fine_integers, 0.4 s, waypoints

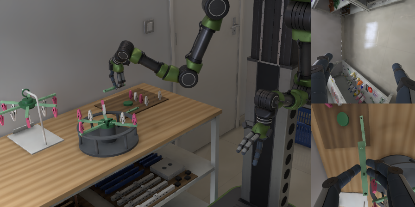R 404 -628 209, 0 -14 -99, 1 99 -14, 10, tips 0 -13 145, 12 14 147, -12 14 146. L 431 220 124, 71 1 -71, -71 0 -71, 126, tips 0 75 145, 12 -74 147, -12 -74 147. Base. Camera 1574 922 955, -62 -67 -41, -71 70 -5
40450,-62817,20933,91,31319,-2165,996,0,-1314,14535,1151,1412,14682,-1152,1371,14646,43134,22003,12415,-17603,17557,-7233,12610,0,7517,14543,1151,-7406,14654,-1152,-7406,14654,0,0,0

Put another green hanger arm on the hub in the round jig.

47389,-51639,19971,88,31279,-2897,0,0,-769,14318,1151,978,14514,-1151,875,14486,43131,22014,12415,-17606,17560,-7252,12610,0,7519,14542,1151,-7410,14652,-1152,-7410,14652,-11,-4,1
